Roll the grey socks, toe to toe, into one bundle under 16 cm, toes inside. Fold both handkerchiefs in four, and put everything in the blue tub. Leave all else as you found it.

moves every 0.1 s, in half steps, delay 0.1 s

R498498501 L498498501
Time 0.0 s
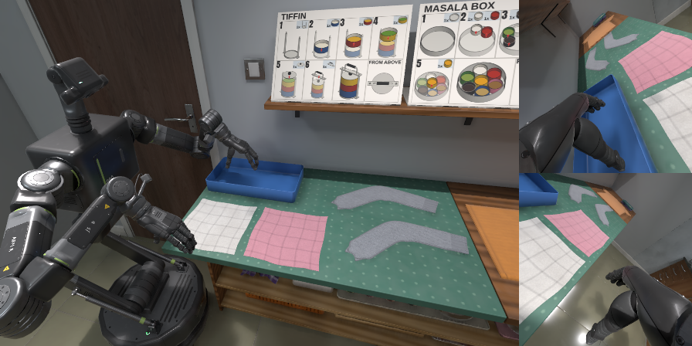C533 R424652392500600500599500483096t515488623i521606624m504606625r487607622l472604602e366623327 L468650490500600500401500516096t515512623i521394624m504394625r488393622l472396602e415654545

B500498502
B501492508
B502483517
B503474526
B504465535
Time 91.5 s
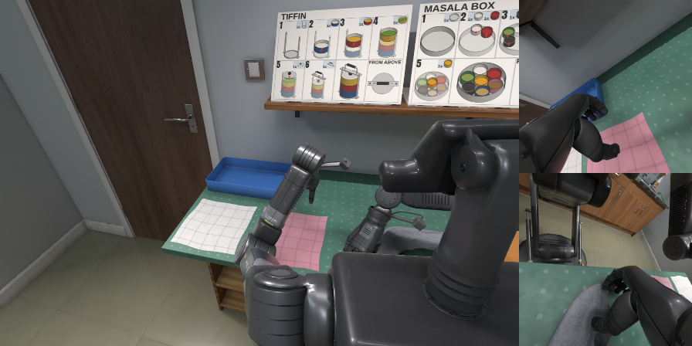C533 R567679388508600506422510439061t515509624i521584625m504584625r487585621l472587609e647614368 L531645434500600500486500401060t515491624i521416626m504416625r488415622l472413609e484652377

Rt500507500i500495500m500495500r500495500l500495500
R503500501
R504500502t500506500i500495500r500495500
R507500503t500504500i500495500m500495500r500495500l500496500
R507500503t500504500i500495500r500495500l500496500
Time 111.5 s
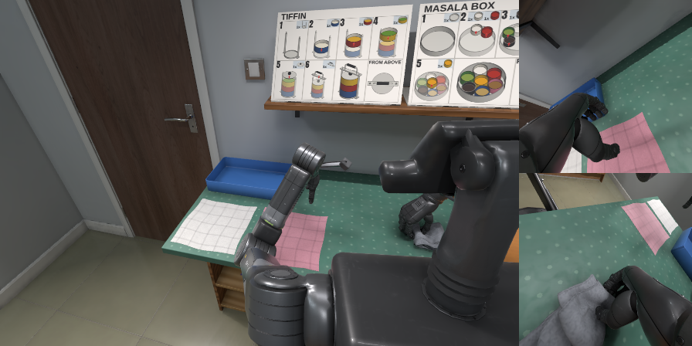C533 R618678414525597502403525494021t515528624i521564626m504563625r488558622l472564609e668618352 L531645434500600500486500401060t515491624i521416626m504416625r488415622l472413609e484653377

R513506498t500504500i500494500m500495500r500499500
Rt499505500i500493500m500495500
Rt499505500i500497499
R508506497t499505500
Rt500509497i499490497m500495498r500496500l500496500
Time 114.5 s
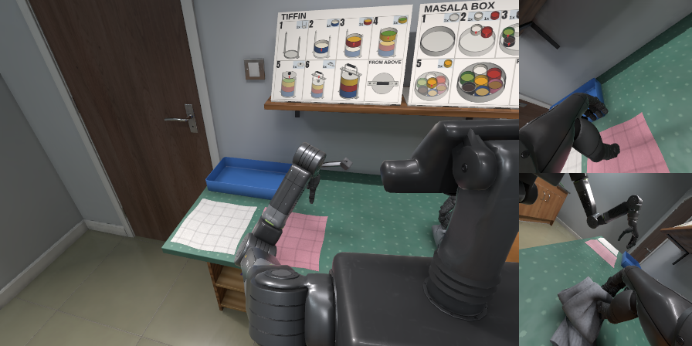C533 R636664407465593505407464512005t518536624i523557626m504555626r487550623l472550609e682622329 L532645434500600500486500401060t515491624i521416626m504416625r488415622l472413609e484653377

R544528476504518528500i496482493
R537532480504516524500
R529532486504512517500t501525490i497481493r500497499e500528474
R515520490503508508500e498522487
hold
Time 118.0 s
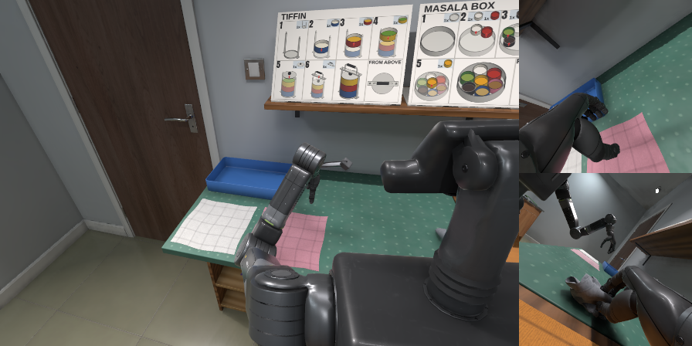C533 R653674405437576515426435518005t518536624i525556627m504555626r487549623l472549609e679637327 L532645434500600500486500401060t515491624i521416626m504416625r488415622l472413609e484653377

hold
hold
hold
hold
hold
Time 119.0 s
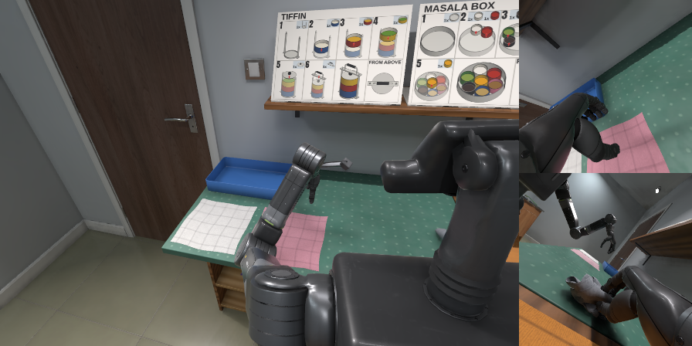C533 R653674405437576515426435518005t517536624i523557627m504556626r487550623l472550610e679637327 L532645434500600500486500401060t515491624i521416626m504416625r488415622l472413609e484653377

R499494498t499453499i499543499m500544500r500547500l500548494
R499488498499500496500t500453496i498541496r501538495l503532493
R505478497499500491500i498525494m500521496r502520495l504517493
R511474495497500485500t500474493i499510497m500510497r502510497l503508496
R514466496497500485500t500483494i500503499r501504499
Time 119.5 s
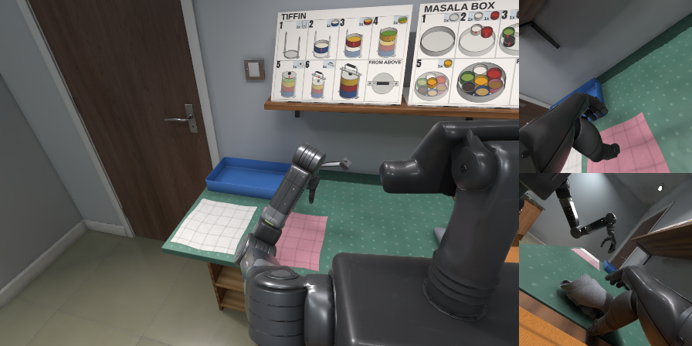C533 R654671405440579514424438519096t516492624i521604625m504603626r487604622l471601604e679636326 L532645434500600500486500401060t515491624i521416626m504416625r488415622l472413609e484653377

R511456495496500483500t500494498
R510454493495500482500t499504501
R503458493497500481500t499506502
R500464493497498481500t500505502
R494472492497498481500
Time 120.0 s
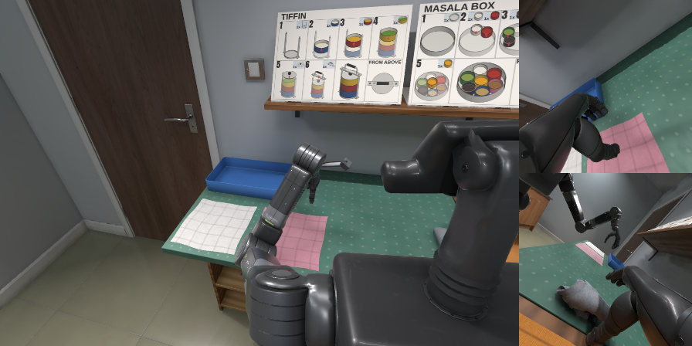C533 R657663404453587512415451520096t515486622i521606624m504607625r487607622l472604602e683630324 L532645434500600500486500401060t515491624i521416626m504416625r488415622l472413609e484653377

R490476492497496481500
R486478490497496481500
R483480489497496481500
R482482491497496481500
R480484492497496481500
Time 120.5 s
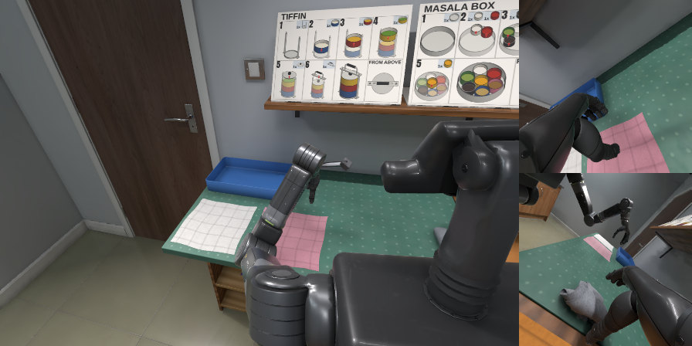C533 R655658402467594508408466519096t515487623i521606624m504607625r487607622l472604602e685625322 L532645434500600500486500401060t515491624i521416626m504416625r488415622l472413609e484653377

R478488493494496480500
R479492494495496482500
R476494497497498481500
R476496497498498482500
R476500499497500485500
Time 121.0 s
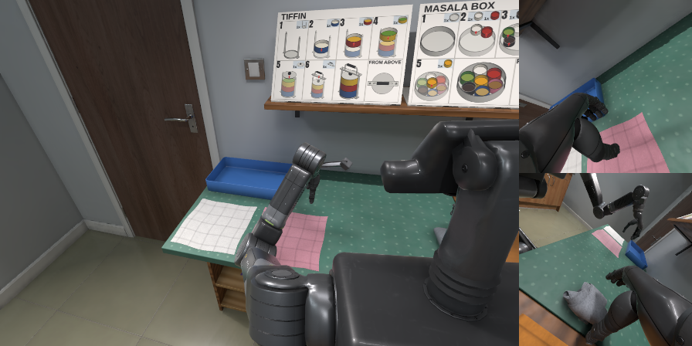C533 R651657401483599504403483517096t515487623i521606624m504607625r487607622l472604602e685622323 L532645434500600500486500401060t515491624i521416626m504416625r488415622l472413609e484653377

R477502501497500485500
R475504502498500487500
R477504501498498487500
R479504502498498489500
R481504500498500489500e496494512
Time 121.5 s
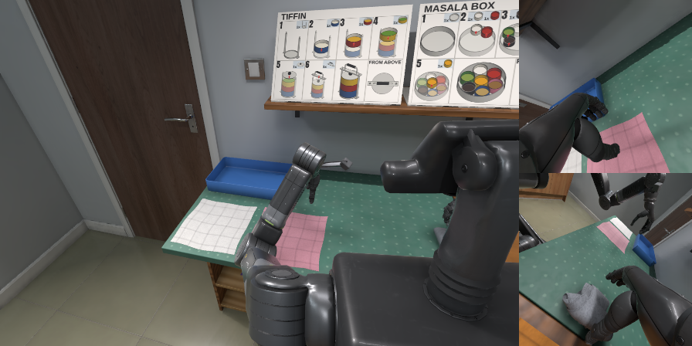C533 R646658401495600501402495517096t515487623i521606624m504607625r487607622l472604602e684622325 L532645434500600500486500401060t515491624i521416626m504416625r488415622l472413609e484653377

R484502501499500491500e498492508
R487502499500500493500
R491500501
hold
hold
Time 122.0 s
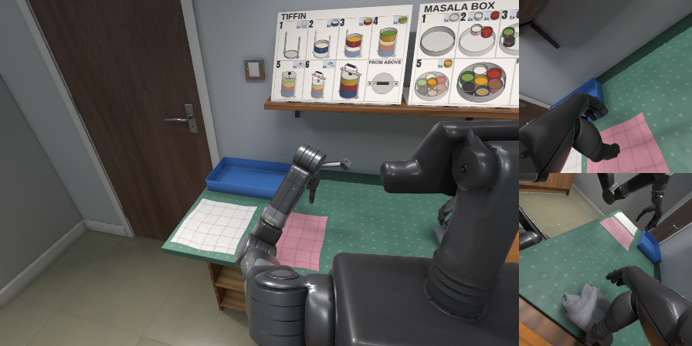C533 R644659402501600501401500517096t515487623i521606624m504607625r487607622l472604602e684621327 L532645434500600500486500401060t515491624i521416626m504416625r488415622l472413609e484653377

hold
R497518499498504501500
R496540501498506501500
R496554501498506501500
R497556502500504500500
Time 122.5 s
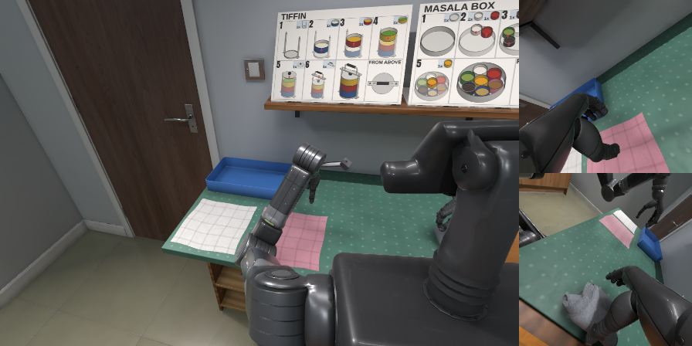C533 R643664402500600500402500519096t515487623i521606624m504607625r487607622l472604602e684622327 L532645434500600500486500401060t515491624i521416626m504416625r488415622l472413609e484653377

R498556501
R497554499
R496544498
R498534497
R499520498
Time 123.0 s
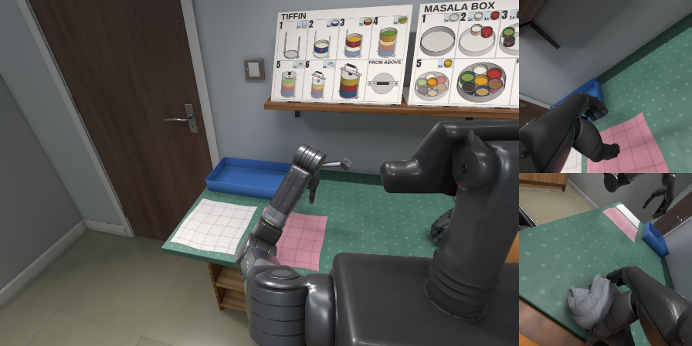C533 R643677403500600499402500521096t515487623i521606624m504607625r487607622l472604602e683627326 L532645434500600500486500401060t515491624i521416626m504416625r488415622l472413609e484653377

R499506498500502500500
hold
hold
Rt500501500
hold
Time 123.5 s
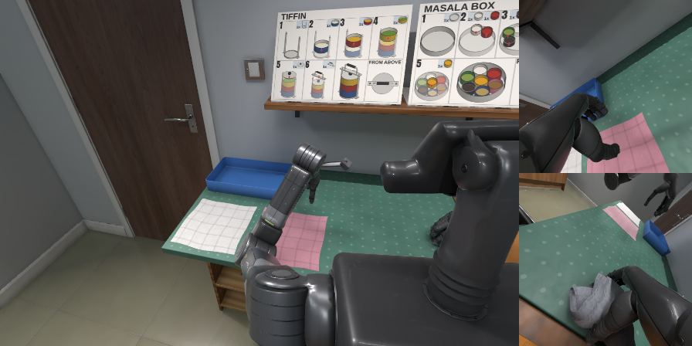C533 R643679402500600499402500521096t515487623i521606624m504607625r487607622l472604602e682628326 L532645434500600500486500401060t515491624i521416626m504416625r488415622l472413609e484653377

hold
hold
hold
hold
Rt500510501i500496501m500494500r500496500l500497502
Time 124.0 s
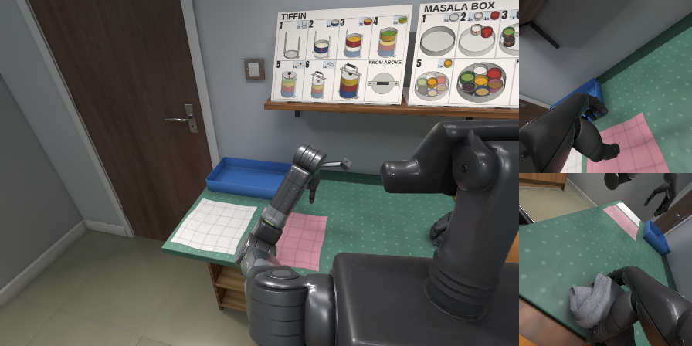C533 R643679402500600499402500521096t515488623i521606624m504607625r487607622l472604602e683628326 L532645434500600500486500401060t515491624i521416626m504416625r488415622l472413609e484653377

Rt500516501i500490501m500489500r500490500l500493504
Rt500516501i500488501m500487501r500489500l500492504
Rt500514501i500488500m500487501r500489500l500491504
Rt500514500i500489500m500488500r500489500l500491503
Rt500513500i500489500m500488500r500489500l500492503
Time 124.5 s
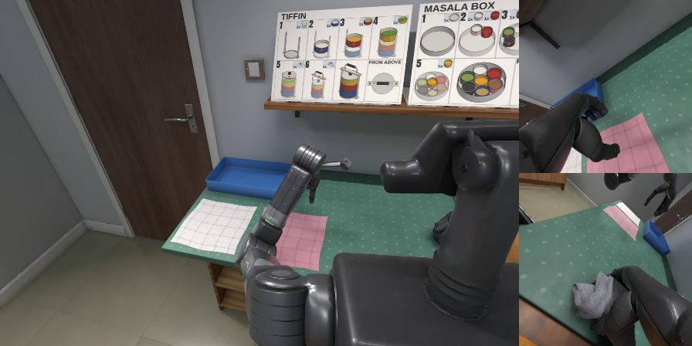C533 R643679402500600499402500521072t515505624i521592626m504593626r487594622l472596607e683628326 L532645434500600500486500401060t515491624i521416626m504416625r488415622l472413609e484653377

Rt500512500i500488500m500488500r500489500l500490501
Rt500510500i500488500m500488500r500488500l500487501
Rt500508500i500488500m500488500r500488500l500489500
Rt500507498i500495499m500497499r500492500l500493500
Rt502522494i500489497m501494498r500493500l500493500
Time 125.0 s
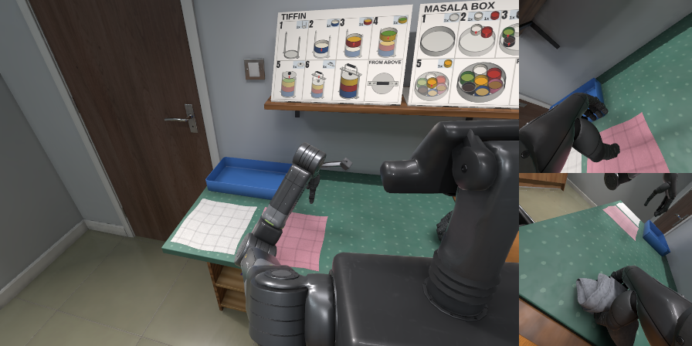C533 R643679402500600499402500521039t515521625i521575626m504574626r487576622l472578610e683628326 L532645434500600500486500401060t515491624i521416626m504416625r488415622l472413609e484653377

Rt503534488i500482495m501490497r500494500l500494500
hold
Rt502518493i500488497m500492498r500495500l501495500
Rt501508498i499491499m500495500r500495499l500495500
Rt501502500i499494500m500497500r500495499
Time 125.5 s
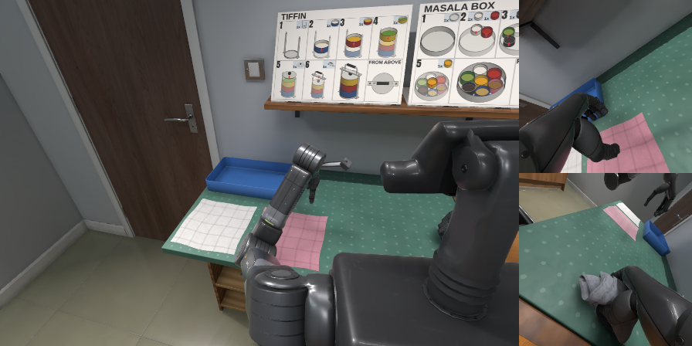C533 R643679402500600500402500521009t516542620i521565623m504566623r487568622l472569610e683628326 L532645434500600500486500401060t515491624i521416626m504416625r488415622l472413609e484653377

Rt500499501i500496500m500498500r500495499l500496500
Rt500498501m500498500r500495500l500496500
Rt500497502i500498500
Rt500497501i500499500m500500501
Rt500498501r500498500
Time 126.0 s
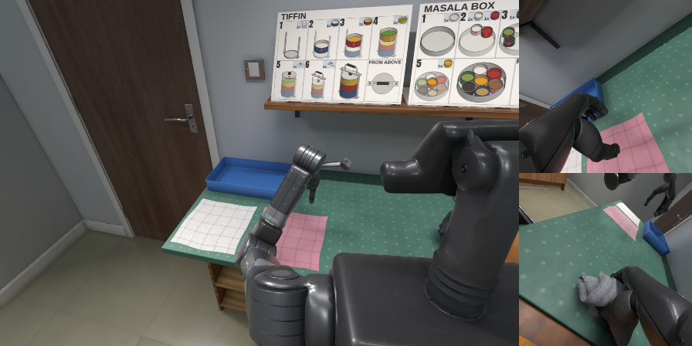C533 R643679402500600500402500521015t516534623i521565625m504564624r487562622l472563610e683628326 L532645434500600500486500401060t515491624i521416626m504416625r488415622l472413609e484653377

hold
Rt500499500i500499500
R499496498i500500501
R499474498t499499500 L497498492
R499442498 L496500486
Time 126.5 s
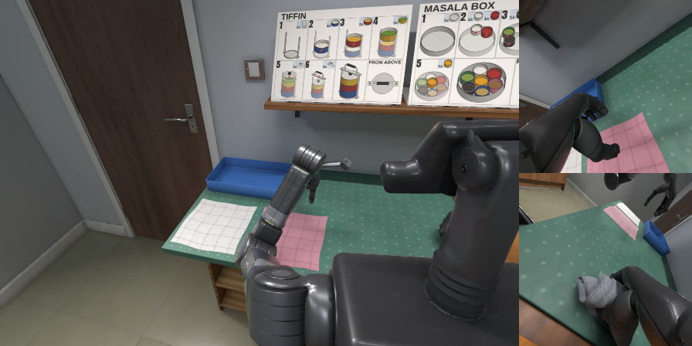C533 R643679402500600499402500521020t516531624i521566626m504565625r487561622l472562610e683628326 L532645434500600500486500401060t515491624i521416626m504416625r488415622l472413609e484653377

R497410502502500499500i500499499r500499500l500499500e505468504 L494502480
R492392503503502501500e506462506 L492504477
R477394508504512502500 L493504476500502500500
R459408515505524504500t500501500 L495504477e482502495
R445434522505532504500 L496500483e477494498
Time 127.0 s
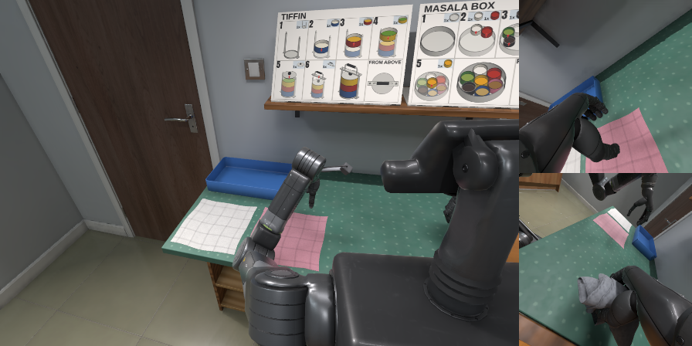C533 R641658404499600501404499526021t515530624i521566625m504565625r487561622l472562610e684621326 L531646429500600500485500401060t515491624i521416626m504416625r488415622l472413609e483655375

R439456524506536506500 L495500489e478490500
R436474526507538507500 L497500492e482492502
R436482526509538506500 L497498495e482492502
R434486524509540506500 L498498494e482492502
R434484524509538506500 L497498492e483490499
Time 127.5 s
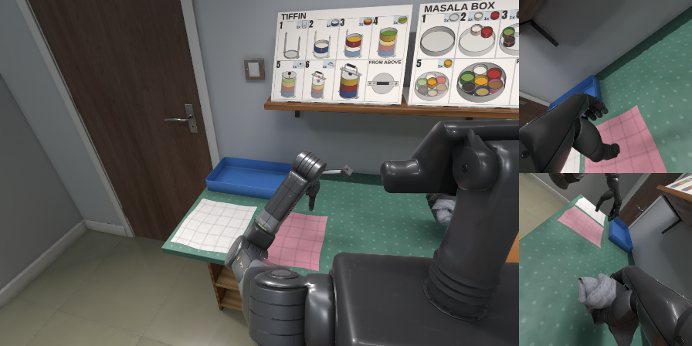C533 R626649410496600508416493554021t515529624i521566625m504565625r487561622l472562610e683619328 L531647427500600500485500401060t515491624i521416626m504416625r488415622l472413609e478653375

R434484524509540506500 L497500492e483492499
R436484526509538506500 L497500492e483492499
R434486524507540507500 L496500493e481490500
R436484526507540507500 L496498493e481490500
R434484524507540507500 L497498492499502498500e484490501
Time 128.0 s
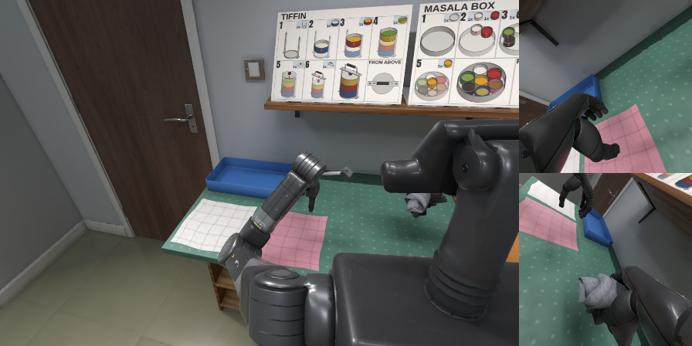C533 R611646417495599515439484578021t515529624i521566625m504565625r487561622l472562610e680619334 L530647426500600500485500401060t515491624i521416626m504416625r488415622l472413609e474650375

R436484523509538506500 L498498494e484490501
R434484524509538506500 L500500493e484490501
R437486525508538504500 L497500492e484488501
R437486525506540506500 L497500492e483488499
R439486524508538504500 L498498494e484488501
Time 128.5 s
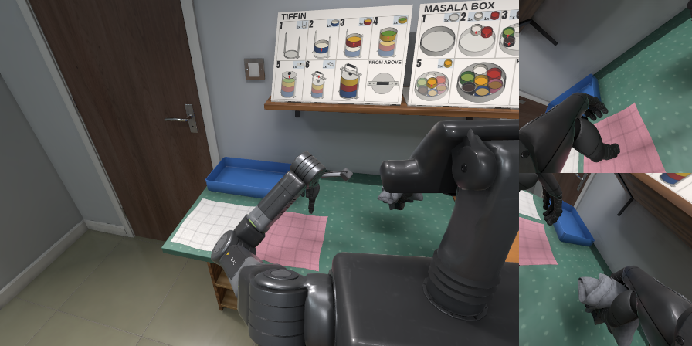C533 R595643424496597523468477592021t515529624i521566625m504565625r487560622l472562610e671621347 L530648425500600500485500401060t515491624i521416626m504416625r488415622l472413609e470648376

R444486520508534504500 L498498494e484488501
R452488518508528504500 L498498494e484488501
R464490514505524504500 L498498494e486486500
R471492510504518502500 Le486486500
R482494505501512502500
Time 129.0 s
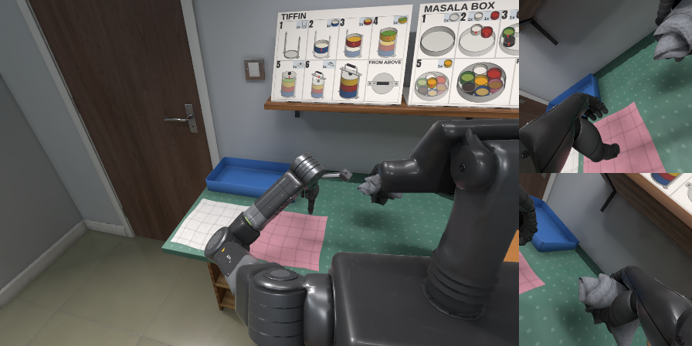C533 R584641429498596528491471595021t515529624i521566625m504565625r487560622l472562610e657623360 L530648424500600500485500401060t515491624i521416626m504416625r488415622l472413609e466645376

R491496501
hold
hold
L501498497
L501498497
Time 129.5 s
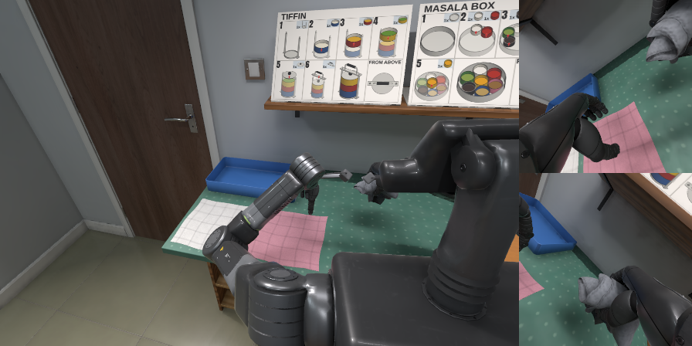C533 R582640430499596529496471596021t515529624i521566625m504565625r487560622l472562610e654623363 L530648424500600500485500401060t515491624i521416626m504416625r488415622l472413609e465643376

R501498497
R503498498
hold
hold
hold
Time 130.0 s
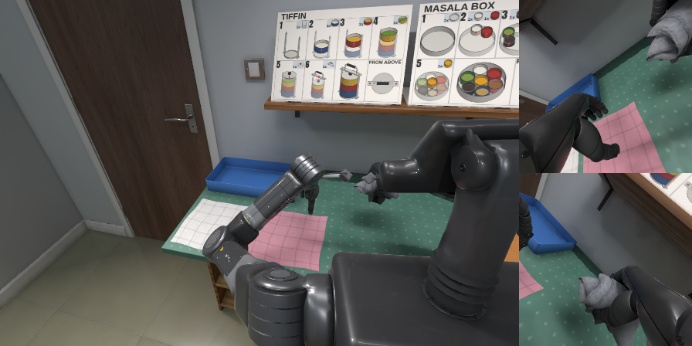C533 R582640430499596529496471596021t515529624i521566625m504565625r487560622l472562610e654623362 L530648424500600500485500401060t515491624i521416626m504416625r488415622l472413609e465644376

hold
hold
B500501500
B500505499
B500512498
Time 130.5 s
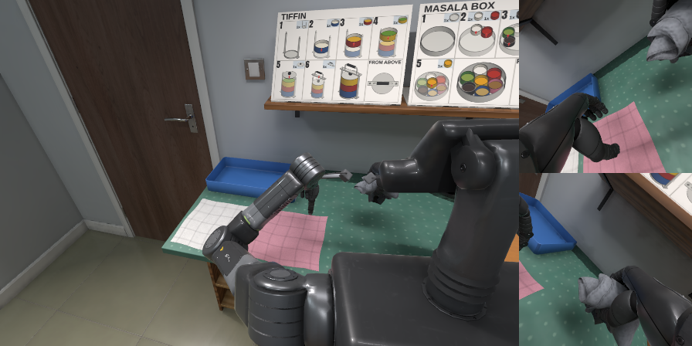C533 R582640430499596529496471596021t515529624i521566625m504565625r487560622l472562610e654623362 L529648424500600500485500401060t515491624i521416626m504416625r488415622l472413609e465644376

R496498498 B501520497
B501527496
B501534494
B502540493
B502546492
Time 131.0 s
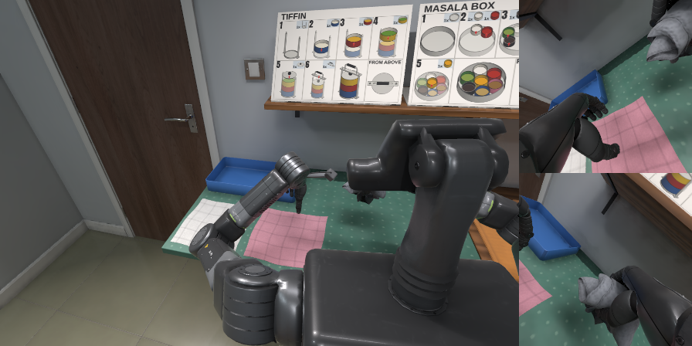C533 R571640431499596529498471596021t515529624i521566625m504565625r487560622l472562610e644623363 L519648426500600499483500401060t515491624i521416626m504416625r488415622l472413609e455644379

B502552492
B502557491
B503561490
B503564489
B503567489
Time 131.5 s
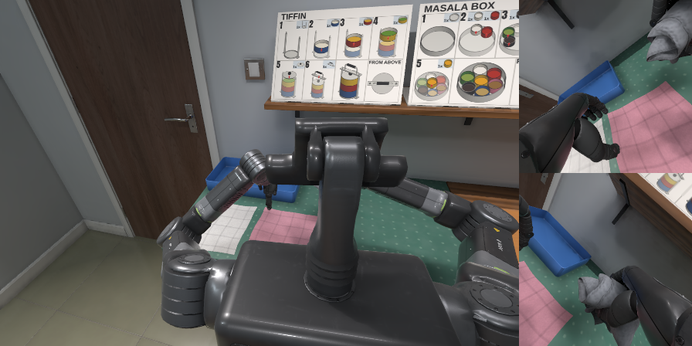C533 R547640436500596529501471596021t515529624i521566625m504565625r487560622l472562610e619623365 L495648433500600500480500402060t515491624i521416626m504416625r488415622l472413609e430644387

B503570488
B503571488
B503572488
B503573488
B503571488
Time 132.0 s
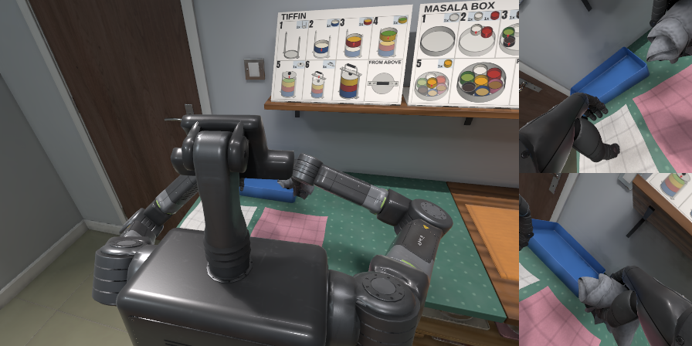C533 R520640442502596529505471596021t515529624i521566625m504565625r487560622l472562610e586623369 L468648441500600500476500403060t515491624i521416626m504416625r488415622l472413609e399644399

B503569488
B503566489
B503564489
B503561490
B502557491
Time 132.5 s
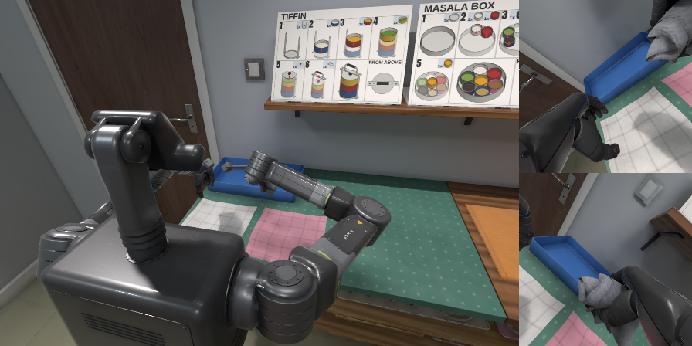C533 R489640451503596529509471595021t515529624i521566625m504565625r487560622l472562610e554623374 L436648452500600499471500404060t515491624i521416626m504416625r488415622l472413609e368644412

B502551492
B502545492
B501539493
B501532495
B501526496
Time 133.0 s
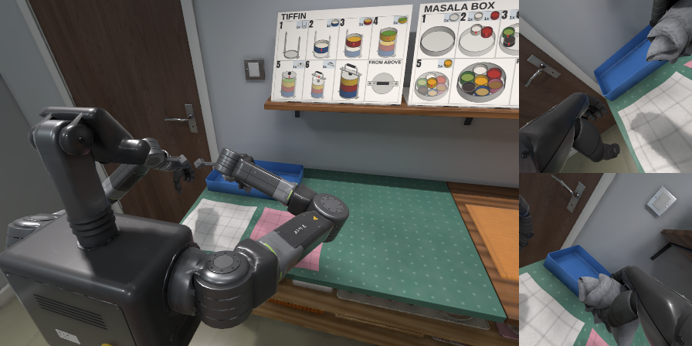C533 R469640457504596529512471595021t515529624i521566625m504565625r487560622l472562610e531623379 L416648460500600499469499405060t515491624i521416626m504416625r488415622l472413609e347644422

B501519497
B500512498
hold
hold
hold
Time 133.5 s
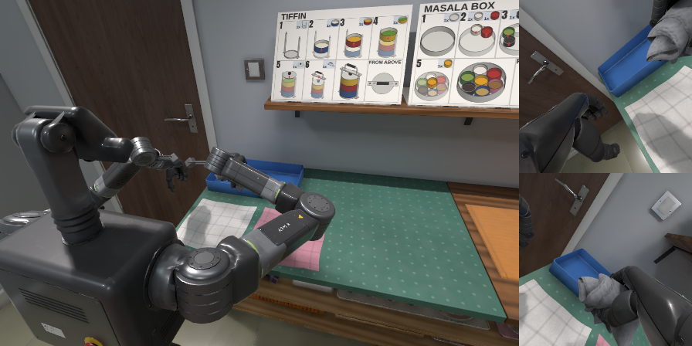C533 R463640459504596529512471595021t515529624i521566625m504565625r487560622l472562610e523623381 L410648462500600499468500405060t515491624i521416626m504416625r488415622l472413609e339644426

hold
hold
hold
hold
hold
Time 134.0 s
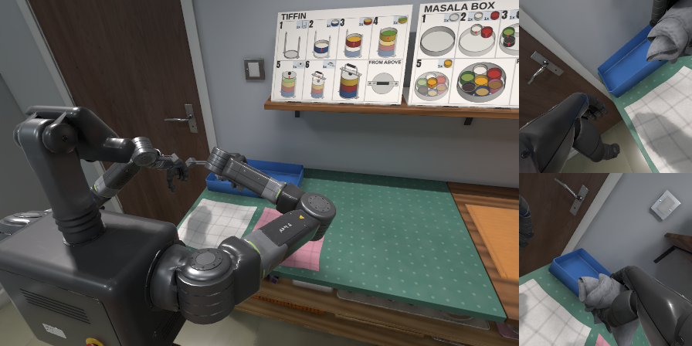C533 R463640459504596529512471595021t515529624i521566625m504565625r487560622l472562610e523623381 L411648462500600499468500405060t515491624i521416626m504416625r488415622l472413609e339644426

R508504523503502501500
R518512553506506498500
R527520581508510497500
R532520592509510499500
R534522598511512498500e469506525
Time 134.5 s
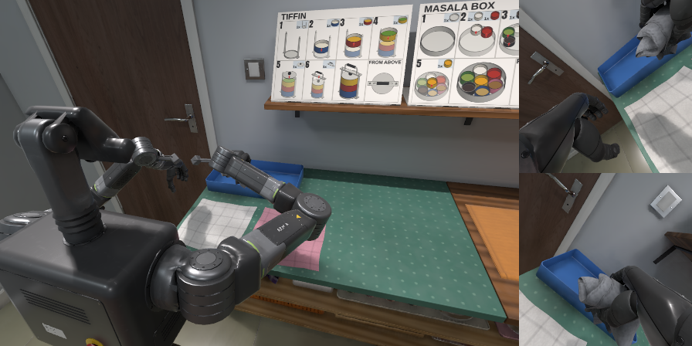C533 R467643470506595532516468593021t515529624i521566625m504565625r487560622l472561610e521624383 L411648462500600499468500405060t515491624i521416626m504416625r488415622l472413609e339644426

R535522599511512498500e464502529
R533522600512512497500e456502531
R533522600512512499500e450504533
R532532596511510498500
R531544587509508499500
